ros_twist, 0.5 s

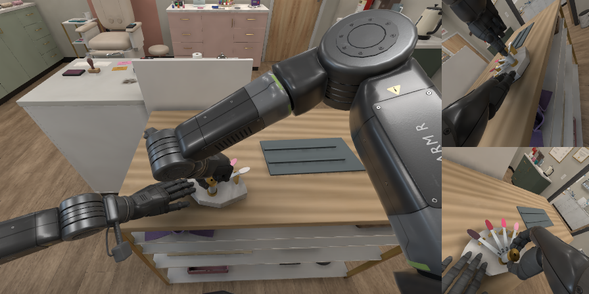R 401 -26 90, 1 0 -100, 62 -78 0, 25, tips 15 27 124, 24 67 126, 6 66 126, -10 43 56, -22 41 51. L 366 108 -3, 12 -15 -98, -58 79 -20, 30, tips 56 -104 75, 27 -144 97, 4 -153 102, -17 -145 97, -40 -121 88. Camera 96 -10 518, 71 -10 -70, -13 -99 1

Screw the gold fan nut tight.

right_twist: {linear: {x: 0.000, y: -0.002, z: -0.001}, angular: {x: -0.01, y: 0.01, z: 2.03}}
right_gripper: {position: 0.030}
right_thumb: {thumb_x: -0.001, thumb_y: -0.005, thumb_z: 0.000}
right_index: {index_x: 0.000, index_y: 0.006, index_z: 0.000}
right_middle: {middle_x: 0.000, middle_y: 0.009, middle_z: 0.001}
right_ring: {ring_x: 0.000, ring_y: 0.000, ring_z: 0.000}
right_little: {little_x: 0.000, little_y: -0.001, little_z: 0.002}
left_twist: {linear: {x: 0.001, y: 0.001, z: 0.000}, angular: {x: 0.00, y: 0.00, z: 0.00}}
left_gripper: {position: 0.015}
left_thumb: {thumb_x: 0.000, thumb_y: 0.000, thumb_z: 0.000}
left_index: {index_x: 0.000, index_y: 0.000, index_z: 0.000}
left_middle: {middle_x: 0.000, middle_y: 0.000, middle_z: 0.000}
left_ring: {ring_x: 0.000, ring_y: 0.000, ring_z: 0.000}
left_little: {little_x: 0.000, little_y: 0.000, little_z: 0.000}
